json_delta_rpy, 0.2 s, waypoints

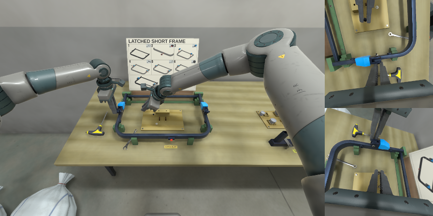R 676 107 92, 29 49 -82, 96 -16 24, 9. L 659 269 89, 0 0 -100, -100 0 0, 8. Base. Head 0 45. Camera 138 3 637, 70 0 -71, 0 -100 0

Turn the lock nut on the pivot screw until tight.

{"right": {"position": {"x": -1.0, "y": 16.5, "z": 10.4}, "rotation": {"roll": 12.0, "pitch": -0.6, "yaw": -5.3}, "grip": 0.00}, "left": {"position": {"x": 0.1, "y": -1.0, "z": 0.0}, "rotation": {"roll": -0.1, "pitch": -0.1, "yaw": 0.0}, "grip": 0.00}}
